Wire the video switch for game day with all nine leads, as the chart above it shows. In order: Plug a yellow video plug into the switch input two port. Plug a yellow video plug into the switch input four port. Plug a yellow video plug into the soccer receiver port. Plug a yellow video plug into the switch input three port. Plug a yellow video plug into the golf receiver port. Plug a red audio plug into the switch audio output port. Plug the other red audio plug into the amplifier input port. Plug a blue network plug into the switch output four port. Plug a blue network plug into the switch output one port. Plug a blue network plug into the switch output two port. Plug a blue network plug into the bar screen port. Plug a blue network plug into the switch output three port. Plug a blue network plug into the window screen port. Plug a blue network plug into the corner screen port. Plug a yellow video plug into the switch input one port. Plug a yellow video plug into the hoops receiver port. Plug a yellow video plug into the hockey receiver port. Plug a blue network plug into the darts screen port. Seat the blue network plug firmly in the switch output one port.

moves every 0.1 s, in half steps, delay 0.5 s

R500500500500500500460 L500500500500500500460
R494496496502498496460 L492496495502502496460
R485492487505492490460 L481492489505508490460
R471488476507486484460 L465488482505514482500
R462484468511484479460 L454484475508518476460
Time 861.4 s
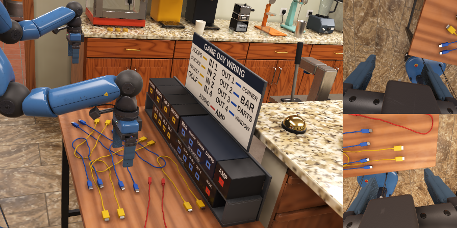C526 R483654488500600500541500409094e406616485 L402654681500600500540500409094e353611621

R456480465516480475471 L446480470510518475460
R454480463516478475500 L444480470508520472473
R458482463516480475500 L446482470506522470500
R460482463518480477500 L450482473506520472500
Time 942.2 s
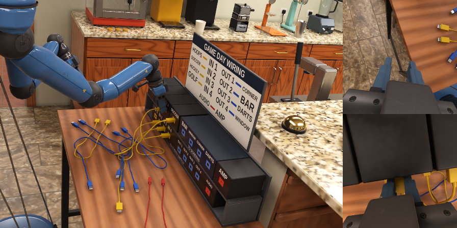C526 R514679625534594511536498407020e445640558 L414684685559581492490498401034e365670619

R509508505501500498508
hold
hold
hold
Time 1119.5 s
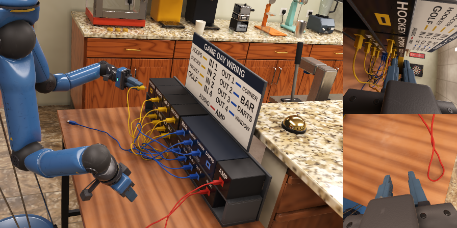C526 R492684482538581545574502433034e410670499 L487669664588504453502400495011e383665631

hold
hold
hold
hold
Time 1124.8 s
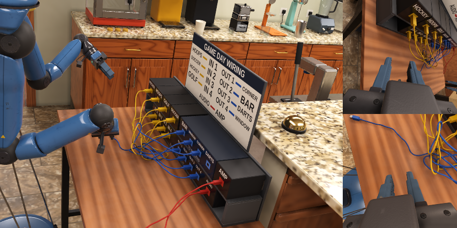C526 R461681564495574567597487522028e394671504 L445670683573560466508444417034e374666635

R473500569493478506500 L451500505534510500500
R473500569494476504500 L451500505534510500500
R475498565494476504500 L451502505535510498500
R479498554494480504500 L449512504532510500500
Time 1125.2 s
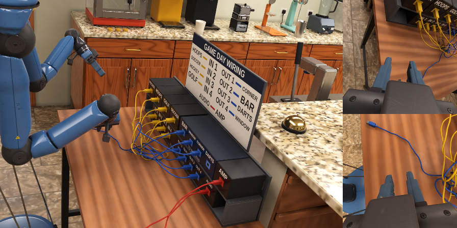C526 R454681580480576562591492540028e404671508 L434670684570568479502469405034e370667630

R484498541497486503500 L451526505526510504500
R491498522 L463548503512508509500
R498498506500498500500 L476566501497504514500
R500500500 L485562499491502514500
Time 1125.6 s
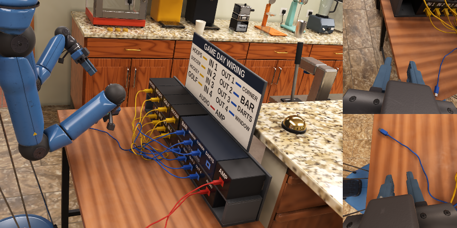C526 R449681595466578552583498556028e414669517 L423670685569572492494495400034e366669623

L492546499492500510500
L496524500495500507500
hold
L500500500
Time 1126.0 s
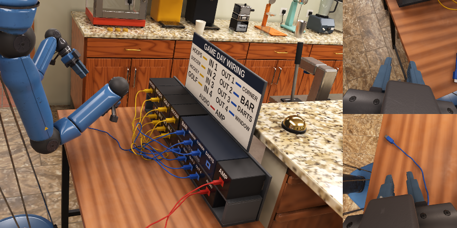C526 R446680601462579549579500562028e417668521 L415680686565576496488505401034e364670618

hold
B499501501
B495505500
B488513500
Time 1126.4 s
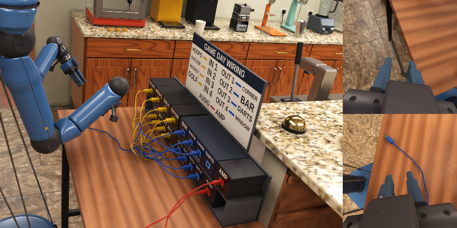C526 R446681601462579549579500562028e417668521 L414687686561579492488500401034e364670618

B481520500
B477524500
B479523500
B485517500
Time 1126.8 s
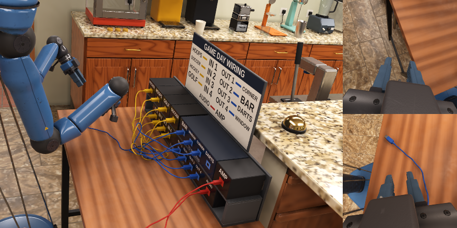C526 R445681601462578549579500562028e416668522 L413687687560580493488500401034e363670618

B493508500
hold
hold
hold
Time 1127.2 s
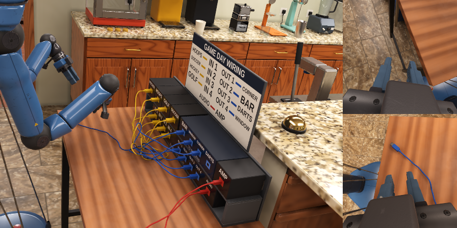C526 R431680608462579549579500562028e404668528 L398687693561579492488500401034e351670624

hold
hold
hold
hold
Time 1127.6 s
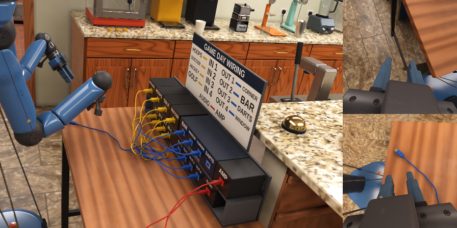C526 R432681608462579549579500562028e402668529 L399687693560579493488500401034e349670625

hold
hold
R495500509500492496500
R486502518499484491500
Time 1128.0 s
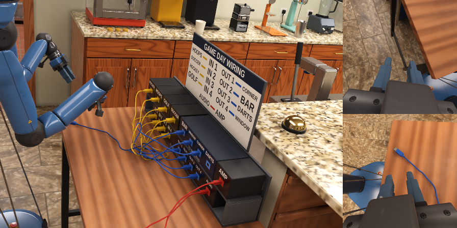C526 R431681608462579549579500562028e402668529 L398687694561579492488500401034e349670625

R481504527499478487500
R478506534499472485500
R477506538500470483500
R477506538501470481500
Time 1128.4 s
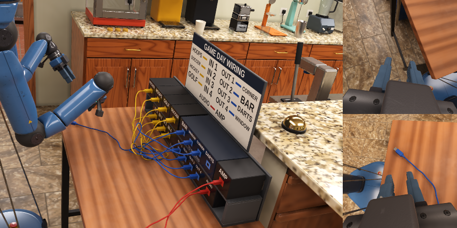C526 R430681609462579547576498565028e402668530 L399687693560579493488500401034e349670625

R475506537503470482500
R474506539505468482500
R474516539501468485500
R477530536494472489500
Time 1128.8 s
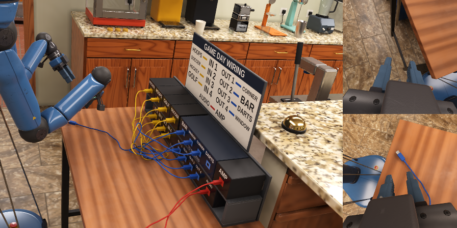C526 R425682617463584538560490580028e403666536 L399687694560579493488500401034e349670625

R484548524485480494500
R491558513478488500500
R495552507478494502500
R496536505484496502500
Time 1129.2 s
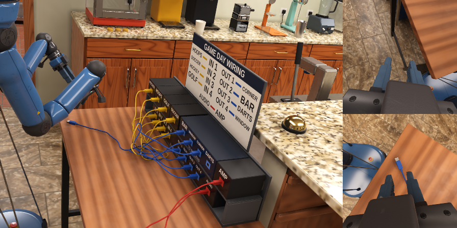C526 R420686626465589530537484591028e404664543 L398687693560579493488500401034e349670625

R497516501493498502500
R500504500498500499500
hold
hold
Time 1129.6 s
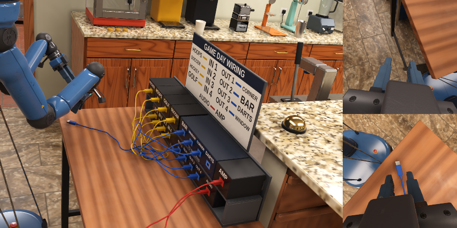C526 R418696629463592514529497596028e405661551 L399687694560579493488500401034e349670625

hold
hold
hold
R501498503
hold
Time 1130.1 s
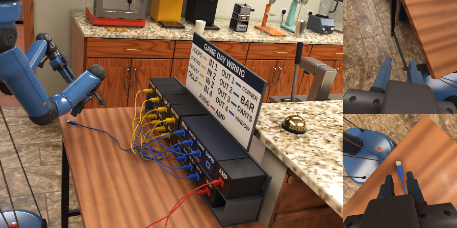C526 R418698629463592511528500596028e405660552 L398687694560579493488500401034e349670625

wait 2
R494518500500498500500
R489534502500496500500
R489542502500496500500
R490544503
R495538502
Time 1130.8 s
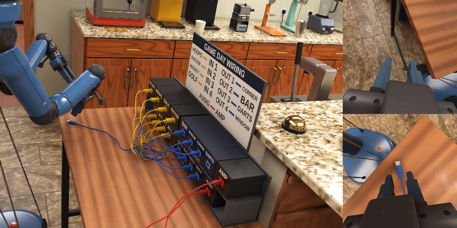C526 R418698629463592511528500596028e405660553 L399687694560579493488500401034e349670625

R498528499
R501514498
R500504500500500500500
hold
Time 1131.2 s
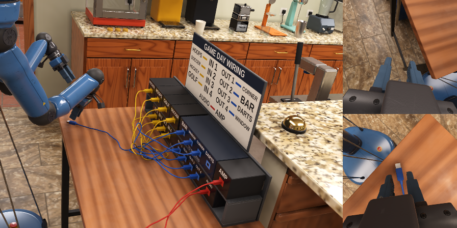C526 R416707630462592510526500597028e404660552 L398687694560579493488500401034e349670625

R500498500500500500472
hold
hold
hold
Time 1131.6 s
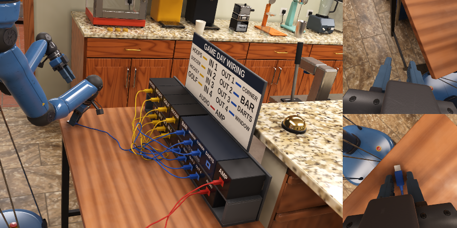C526 R415711630462592510526500597028e404660552 L399687694560579493488500401034e349670625

hold
hold
hold
hold
R500476500
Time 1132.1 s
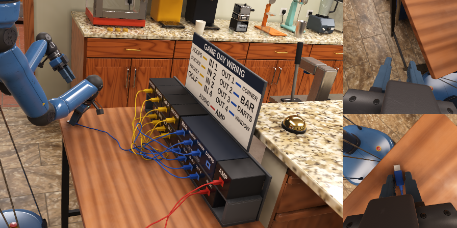C526 R415711630462592510526500597014e404660552 L399687694560579493488500401034e349670625

R501448498505500498500
R507424494517502496500
R511412489527506496500
R513406488533508493500
R516406487533508491500
R524408483533512491500
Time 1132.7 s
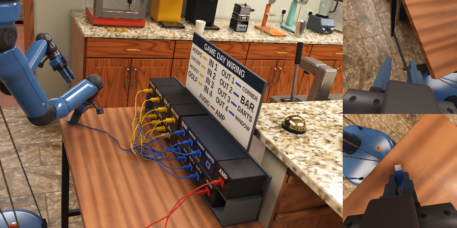C526 R416705630463592512526498597014e404661551 L399687694560579493488500401034e349670625

R531414475531516493500
R545434462522524493500
R557458451510532495500
R564480445500536500500
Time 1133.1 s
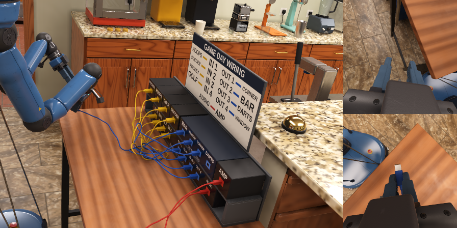C526 R418688628468589532530478593014e402665543 L398687693561579493488500401034e349670625

R567494444497538503500
R566500446494538504500
R566500446494538504500
R565500443494536504500
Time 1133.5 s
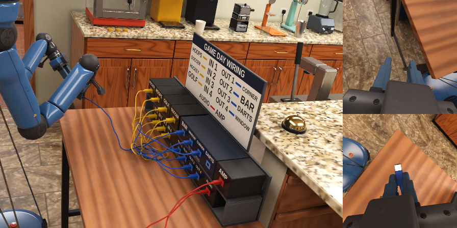C526 R428670619482583553544458579014e401667534 L398687694561579492488500401034e349670625

R565500443494536504500
R564500445493538506500
R564500445495538507500
R564500445496536505500
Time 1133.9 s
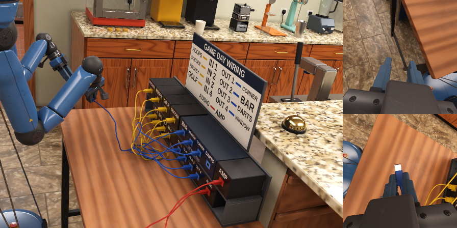C526 R441669609494584554564462567014e401668529 L399687694560579493488500401034e349670625

R565500443496536505500
R565500443498538506500
R565500443498538506500
R565500443497536507500
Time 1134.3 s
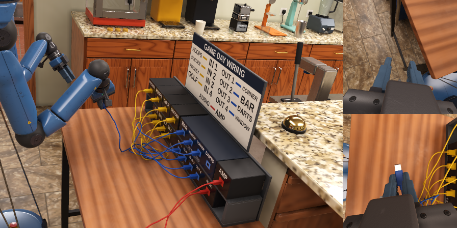C526 R456669596505586551582467547014e404668527 L398687693560579493488500401034e349670625

R564498445497536507500
R564498445498538506500
R565500443500538506500
R565500443500536506500
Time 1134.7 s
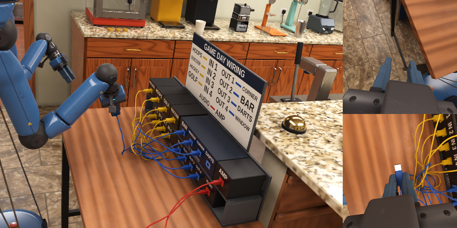C526 R472670582516588546594473519014e407668525 L398687694560579493488500401034e349670625

R564498445500536506500
R565500443502538507500
R565500443502538505500
R562500445502536505500
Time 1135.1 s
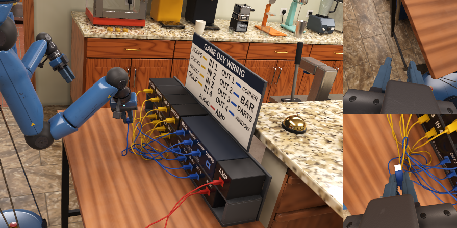C526 R484669571522589540597478495014e414666524 L399687694560579493488500401034e349670625

R562498445502536505500
R565498443502538505500
R565498443502538505500
R563498443504536506500
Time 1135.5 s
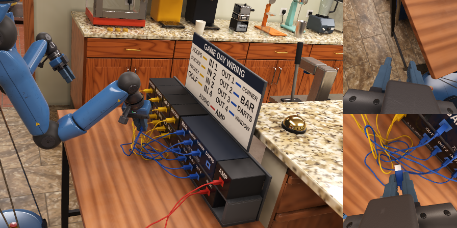C526 R501670557528590533592484464014e421663522 L399687694560579493488500401034e349670625

R563500443504536506500
R564500445505536504500
R564498445505538504500
R563498443505538504500
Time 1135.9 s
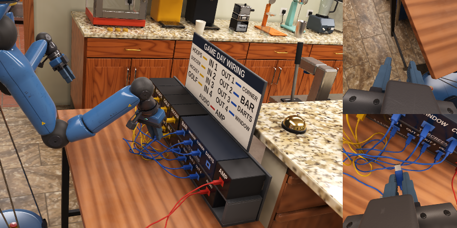C526 R513670546532591527581489442014e430659519 L398687694560579493488500401034e349670625

R564500445506536502500
R564514456504530501500
R561528470504524501500
R546534488502514501500
